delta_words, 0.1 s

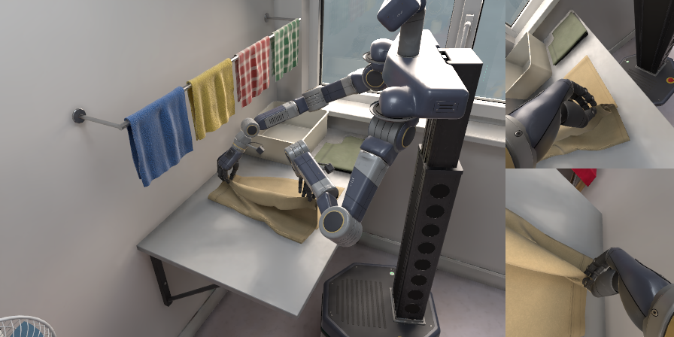R -165 976 1379, -11 98 13, -77 0 -64, 0, tips 17 42 123, 21 58 126, 4 56 125, -13 51 122, -27 52 109. L 142 910 1140, -11 98 -18, -49 -21 -85, 0, tips 18 -46 122, 24 -59 125, 4 -56 124, -12 -53 121, -27 -55 109. Base. Camera 1808, -4 56 83, 100 7 0

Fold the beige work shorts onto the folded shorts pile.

R right 1 away 2 tipaway 0 close 1t500512495i499489495m501495498r500500500l500500500 L right 9 away 13 tipnear 1t501474485i496519492m500508496r500500500l500500500 B500500500
